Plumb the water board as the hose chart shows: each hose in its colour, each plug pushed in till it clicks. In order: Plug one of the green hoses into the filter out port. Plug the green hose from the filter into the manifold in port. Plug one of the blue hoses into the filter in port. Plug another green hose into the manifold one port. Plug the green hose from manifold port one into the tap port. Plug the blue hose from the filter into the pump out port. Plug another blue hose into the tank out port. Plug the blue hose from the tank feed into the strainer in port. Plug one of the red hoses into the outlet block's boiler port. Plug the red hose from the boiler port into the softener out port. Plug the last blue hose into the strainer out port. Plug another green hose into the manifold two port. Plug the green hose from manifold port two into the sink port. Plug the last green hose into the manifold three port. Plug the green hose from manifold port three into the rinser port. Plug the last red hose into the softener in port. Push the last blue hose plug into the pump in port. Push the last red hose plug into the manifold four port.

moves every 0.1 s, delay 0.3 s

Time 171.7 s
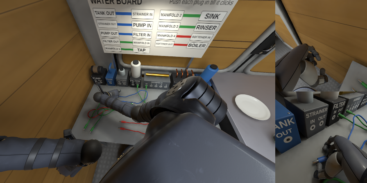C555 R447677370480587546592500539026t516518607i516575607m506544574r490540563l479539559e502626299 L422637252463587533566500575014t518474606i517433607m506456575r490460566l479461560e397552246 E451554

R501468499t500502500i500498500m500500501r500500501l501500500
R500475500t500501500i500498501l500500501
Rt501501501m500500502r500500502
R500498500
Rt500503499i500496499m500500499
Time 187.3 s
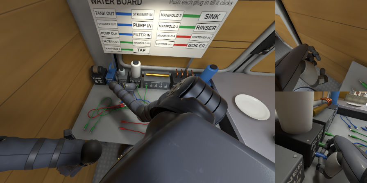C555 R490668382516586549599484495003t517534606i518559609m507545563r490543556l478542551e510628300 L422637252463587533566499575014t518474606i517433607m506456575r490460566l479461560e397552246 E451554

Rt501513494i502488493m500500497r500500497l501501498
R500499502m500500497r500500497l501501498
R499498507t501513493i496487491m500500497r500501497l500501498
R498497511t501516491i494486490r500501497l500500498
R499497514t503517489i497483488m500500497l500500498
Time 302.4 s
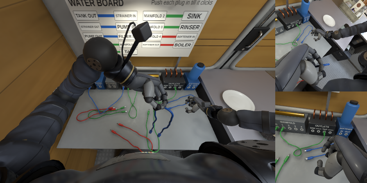C555 R577637316453587514528500596014t517526606i517567607m506544574r490540566l479539560e637542247 L520566279547551428442456431000t517462608i519448609m506455563r490457556l478458551e423585304 E494554

hold
hold
hold
hold
hold
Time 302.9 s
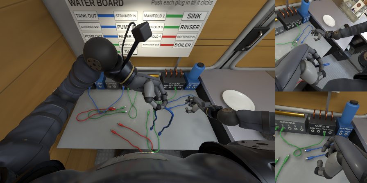C555 R577637316453587514528500596014t517526606i517567607m506544574r490540566l479539560e637542247 L520566279547551428442456431000t517462608i519448609m506455563r490457556l478458551e423585304 E494554

hold
hold
hold
hold
hold
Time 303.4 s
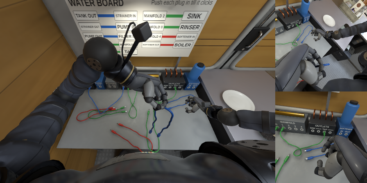C555 R577637316453587514528500596014t517526606i517567607m506544574r490540566l479539560e637542247 L520566279547551428442456431000t517462608i519448609m506455563r490457556l478458551e423585304 E494554

hold
hold
hold
Le514514497
Le529528493
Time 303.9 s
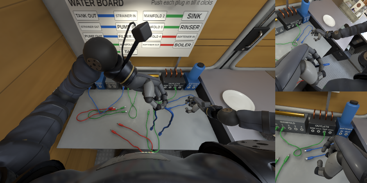C555 R577637316453587514528500596014t517526606i517567607m506544574r490540566l479539560e637542247 L520566279547551428442456431000t517462608i519448609m506455563r490457556l478458551e423585304 E494554

Le535530490
Le537527489
Le539525487
Le541522485
Le534516487
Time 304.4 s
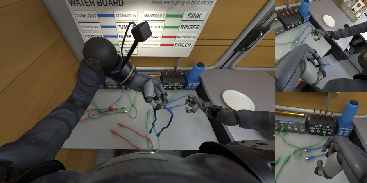C555 R577637316453587514528500596014t517526606i517567607m506544574r490540566l479539560e637542247 L520566279547550428442456431000t517462608i519448609m506455563r490457556l478458551e433595301 E494554

hold
hold
hold
hold
hold
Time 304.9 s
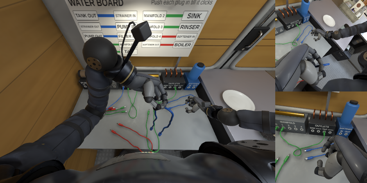C555 R577637316453587514528500596014t517526606i517567607m506544574r490540566l479539560e637542247 L520566279547551428442456431000t517462608i519448609m506455563r490457556l478458551e450604294 E494554

hold
L487502510500495500500e478499502
L473504521500490500500e450495504
L461505529500485500500e427490501
L454506533500482500500e414484493
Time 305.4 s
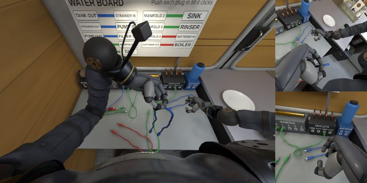C555 R577637316453587514528500596014t517526606i517567607m506544574r490540566l479539560e636542247 L518566281549551429444456430000t517462608i519448609m506455563r490457556l478458551e446604295 E494554

L452506536500481499500e416484481
L452506537500481499500e435491473
L452507538500480500500e454499470
L452507538500480501500e465502471
L452507538500480500500
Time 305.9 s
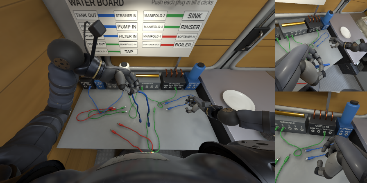C555 R577637316453587514528500596014t517526606i517567607m506544574r490540566l479539560e637541247 L495569300570550449470457415000t517462608i519448609m506455563r490457556l478458551e406598289 E494554

L452508539500480500500
L451508538500480500500
L452507537500479500500
L453507538500479500500
L453507538500480501500
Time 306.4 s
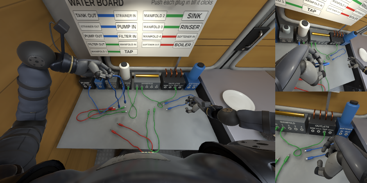C555 R577637316453587514528500596014t517526606i517567607m506544574r490540566l479539560e637542247 L468573323584550479504456410000t517462608i519448609m506455563r490457556l478458551e389598273 E494554

L453507538500480501500
L454508538500479500500
L454511537500479500500
L456515536501480500500
L467530528501485500500e507515492
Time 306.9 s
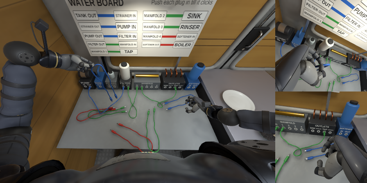C555 R577637316453587514528500596014t517526606i517567607m506544574r490540566l479539560e637542247 L442577346585551513538456419000t517462608i519448609m506455563r490457556l478458551e383596265 E494554

L479545517500490501500e512524486
L491550501500495502500
L499547487501499503500
L501539478501501505500
L501532474501501506500
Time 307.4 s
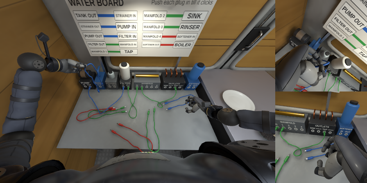C555 R577637316453587514528500596014t517526606i517567607m506544574r490540566l479539560e637542246 L426593359580551532556457430000t517462608i519448609m506455563r490457556l478458551e384602261 E494554

L501528474501501506500
L501525474500502506500
L501524474500502506500
L500523474501502506500
L500523473501502506500
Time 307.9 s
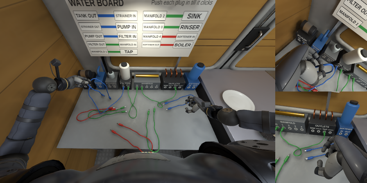C555 R577637316453587514528500596014t517526606i517567607m506544574r490540566l479539560e637542247 L426613346575558532559464428000t517462608i519448609m506455563r490457556l478458551e384608243 E494554

L500523473500501506500
L501524473500501506500
L501524474501502506500
L501524474501502506500
L500523474500501506500
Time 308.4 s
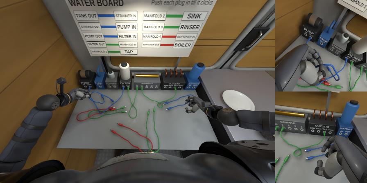C555 R577637316453587514528500596014t517526606i517567607m506544574r490540566l479539560e637542247 L425626332568566531561472426000t517462608i519448609m506455563r490457556l478458551e383609225 E494554

L500524473500501506500
L501524473501501506500
L501524474501500506500
L501524474501500506500
L500524473500501506500
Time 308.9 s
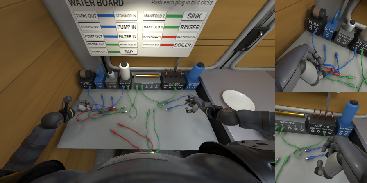C555 R577637316453587514528500596014t517526606i517567607m506544574r490540566l479539560e637542247 L425640317561574530562480424000t517462608i519448609m506455563r490457556l478458551e386607208 E494554

L500524473500501506500
L500524474501500506500
L501524474501500506500e518495474
L501523473500501506500e518494475
L501523473500501506500e521496476
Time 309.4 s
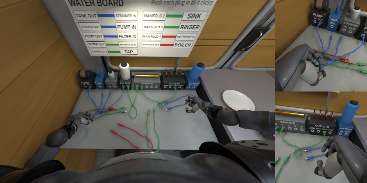C555 R577637316453587514528500596014t517526606i517567607m506544574r490540566l479539560e637542247 L425654300551580531563490423000t517462608i519448609m506455563r490457556l478458551e397606188 E494554

L500522475501500506500e522496479
L500520478501500506500
L501517481500500505500
L501515484500500504500
L501509490
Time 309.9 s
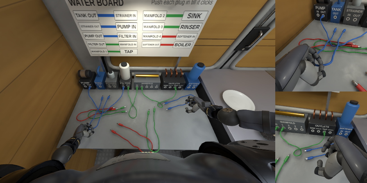C555 R577637316453587514528500596014t517526606i517567607m506544574r490540566l479539560e637542247 L425666288543585531563497422000t517462608i519448609m506455563r490457556l478458551e405603178 E494554

hold
hold
hold
hold
hold
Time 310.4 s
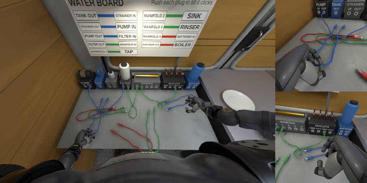C555 R577637316453587514528500596014t517526606i517567607m506544574r490540566l479539560e637542247 L425671282539587531563500422000t517462608i519448609m506455563r490457556l478458551e412602172 E494554

hold
hold
hold
L499500500t502486490i503513489m500500501
Lt501498496i501499495m500502503r500502504l501502502
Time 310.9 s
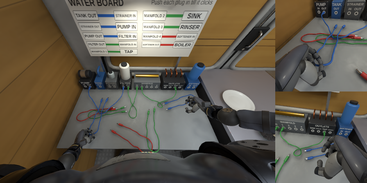C555 R577637316453587514528500596014t517526606i517567607m506544574r490540566l479539560e637542247 L425671282539587531563500422000t517462608i519448609m506455563r490457556l478458551e412602172 E494554

Lt499513499i498483498m500500506r500503508l500501504
Lt499519500i497478499m500501508r500501505l500502505
Lt499519501i497481501m500501507r500500503
Lt499510500i499492500m500500505r500500502l500500502
Lt500503500l501500502
Lr500500502
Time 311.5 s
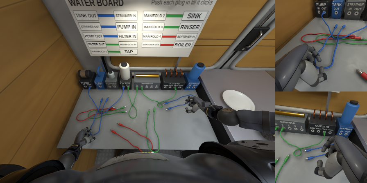C555 R577637316453587514528500596014t517526606i517567607m506544574r490540566l479539560e637542247 L425671282539587531563500422013t517472606i517433607m506456569r490459562l478460555e412602172 E494554

Lr500500502l501500502
hold
L500499500
Ll500500501
L500492500t499498500i500501500
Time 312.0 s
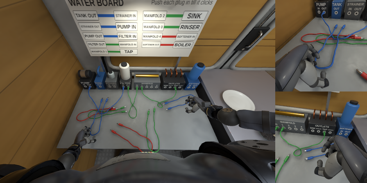C555 R577637316453587514528500596014t517526606i517567607m506544574r490540566l479539560e637542247 L425671282539587531563500422026t517482607i516425607m506456574r490459565l479461558e412602172 E494554

L500478500t500494499i501505499m500500498r500500498l500500499
L500469500t500495500i500505501m500500501r500501500l501500500
L500467500i500504501m500500501
L500475500i500504500r500500501l500500501
L500489500
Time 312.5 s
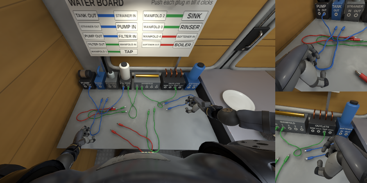C555 R577637316453587514528500596014t517526606i517567607m506544574r490540566l479539560e637542247 L425666282539587531563500422023t516479606i517427607m506456574r490459566l479461559e411600171 E494554

Lt500497500i500502500
Lt500499499i500503499
Lt501493497i501508497m500500497r500500497l500500498
L499500507500498500500t500499499i500502499m500500499r500500499l501500500
L497500519500496500500t500500501i499497501m500500501r500500501e501519514
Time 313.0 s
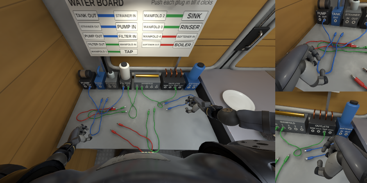C555 R577637316453587514528500596014t517526606i517567607m506544574r490540566l479539560e637542247 L425656282539587531563500422015t517475607i517433608m506456574r490460566l478461560e408596170 E494554

L496501533500493500500i499495502l500500501e503532526
L494502545500490500500e509544539
L492503553500488500500e515548548
L492502556500488500500e517545555
L493502556500488500500e519540558
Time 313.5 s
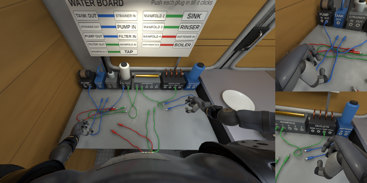C555 R577637316453587514528500596014t517526606i517567607m506544574r490540566l479539560e637542247 L423656293536587535569500428013t517473606i517433607m506456574r490460566l479461560e409605177 E494554

L493502555500487500500e522533560
L494502554500484500500e529528561
L498504552500480501500e530521562
L504505542500476501500e523512555
L507504528500474500500e518505545
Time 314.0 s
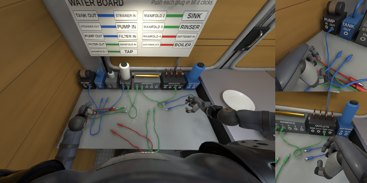C555 R577637316453587514528500596014t517526606i517567607m506544574r490540566l479539560e637541247 L419658327526586543586500450014t517473607i517433608m506456574r490460566l478461560e423630213 E494554

L508504517500477500500e513502534
L507503510500483501500e506501525
L504502505500490501500e501500515
L501501501500496500500
hold
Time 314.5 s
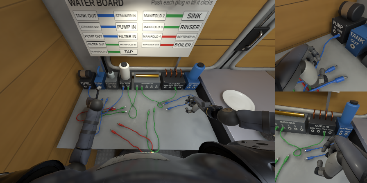C555 R577637316453587514528500596014t517526606i517567607m506544574r490540566l479539560e637542247 L421660342505587550599500489014t517473607i517433608m506456574r490460566l478461560e431634236 E494554

hold
hold
L501509506500500500500e494498506
L501519511500499500500e488497512
L500524513500498500500e485495515
L500526511500498500500e490496513
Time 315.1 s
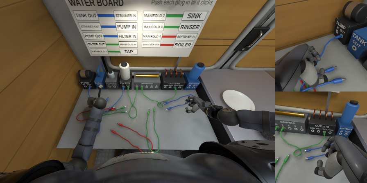C555 R577637316453587514528500596014t517526606i517567607m506544574r490540566l479539560e637542247 L421661343503587550600500493014t517473607i517433608m506456574r490460566l478461560e430634239 E494554

L500523507e498498508
L500518503e501500503
L501515501e499500502
L500514499e496499502
L499509499e496499501
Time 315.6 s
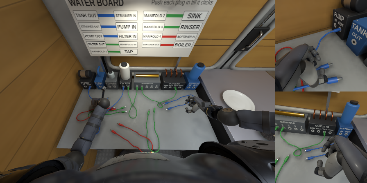C555 R577637316453587514528500596014t517526606i517567607m506544574r490540566l479539560e637542246 L422673348502587550600501495014t517473607i517433608m506456574r490460566l478461560e427632244 E494554

Lt500496500i500504500
Lt500495500i501505500
Li501505500
Li500505500
Lt499497500i500505500
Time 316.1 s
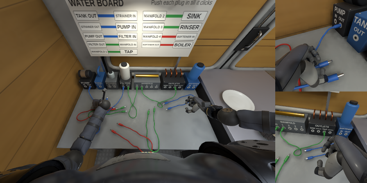C555 R577637316453587514528500596014t517526606i517567607m506544574r490540566l479539560e637542247 L421677349503586551600500495013t518473606i517433608m506456574r490460566l478461560e425632245 E494554

Li501505500
Lt499497500i501505500
Lt499499500i500501500
Lt499496498i500504498m500500499r500500499l501500499
Lt500492496i501507496m500500497r500500497l501500497
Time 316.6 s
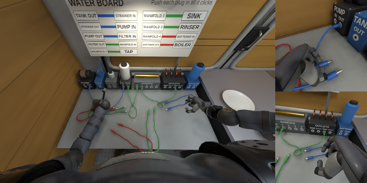C555 R577637316453587514528500596014t517526606i517567607m506544574r490540566l479539560e637542247 L421677349503586550600500495004t518468607i519442608m506456574r490460566l478461560e425632245 E494554

Lt500490495i502510495
Lm500500497r500500497
Lm500500497r500500497l501500498
Lm500500497l501500498
Lm500500497r500500497l500500498
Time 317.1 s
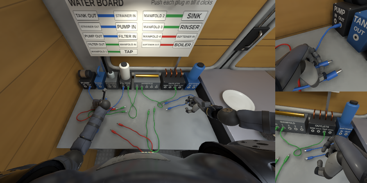C555 R577637316453587514528500596014t517526606i517567607m506544574r490540566l479539560e637542247 L421678348502587550600500495003t518467606i518443608m507456572r490460564l479461557e425632245 E494554

Lm500500497l500500498
hold
Lm500500497r500499497l500499498
hold
hold
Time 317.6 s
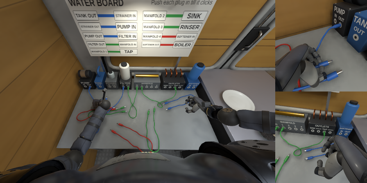C555 R577637316453587514528500596014t517526606i517567607m506544574r490540566l479539560e637542247 L421678349502586550600501495003t518467606i519442608m507456567r490460560l479460554e425632245 E494554

Lm500499498r500499498l500499498
hold
hold
Lr500499499
hold
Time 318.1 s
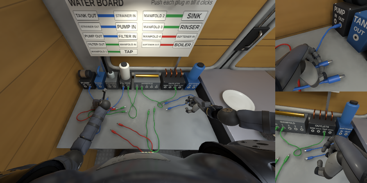C555 R577637316453587514528500596014t517526606i517567607m506544574r490540566l479539560e637542247 L421678349502586550600501495003t518467606i519442608m507455563r490459557l478459552e425632245 E494554

hold
hold
L501490500
L500475500t501487494i503513493r500499500
L497461502500499498500t501488494
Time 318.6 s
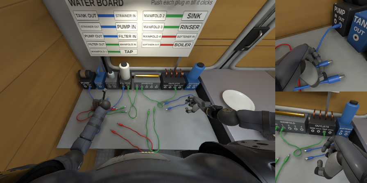C555 R577637316453587514528500596014t517526606i517567607m506544574r490540566l479539560e637542247 L421678349502586550600501495003t518467606i519442608m507455563r490458556l478458551e425632245 E494554

L494457504499499496500t501489495i503511494e492496509
L486473515496499493500t500491495i502510494
L479494527494498490500t501489494i502511493
L484510533495499492500t501490495i500510494
L493516533497500496500t501489494i501511493
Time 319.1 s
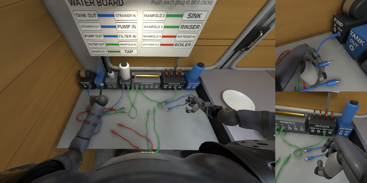C555 R577637316453587514528500596014t517526606i517567607m506544574r490540566l479539560e637541247 L420661350505587549600496496003t518467607i521443609m507455563r490457556l478458551e423630250 E494554

L499515528t501488493i500513492
L502512522t501487493i502514492e500490522
L501507512t501486492i501514491e496493513
L498502503500500500500
Lt502488493i502513492
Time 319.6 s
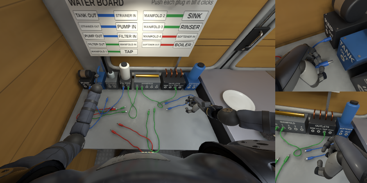C555 R577637316453587514528500596014t517526606i517567607m506544574r490540566l479539560e637541246 L415667365513589543599486498003t518467607i521443609m507455563r490457556l478458551e425626263 E494554

Lt501492496i502509495
L501500500t501494497i502508496
L501500501
L500500506498500500500
L498500510i501508495
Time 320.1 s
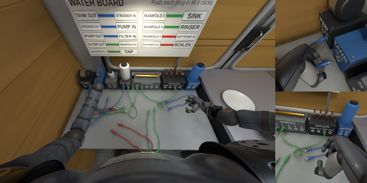C555 R577637316453587514528500596014t517526606i517567607m506544574r490540566l479539560e637542247 L415668368513589543599486498003t517467607i518443609m507455563r490457556l478458551e424624266 E494554

L499500509498500500500
L500500506e496494508
L500499506e493494507
L499500505e495495506
L500499504t500493496e498497504
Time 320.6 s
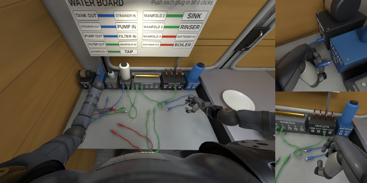C555 R577637316453587514528500596014t517526606i517567607m506544574r490540566l479539560e637542247 L414669371513590541599486499003t517467607i519443609m507455563r490457556l478458551e425622270 E494554

L501499503501500500500t501492496i501510494e499498502
L501500503t502490495i502511493
Lt502489494i503512492
L501500503t502488494i503514492
Lt502487493i502515491
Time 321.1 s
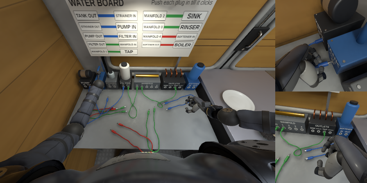C555 R577637316453587514528500596014t517526606i517567607m506544574r490540566l479539560e637542247 L414668373513590541599486499003t516466607i518443609m507455563r490457556l478458551e422620273 E494554

hold
Li503515490
hold
L499500499
L500500496
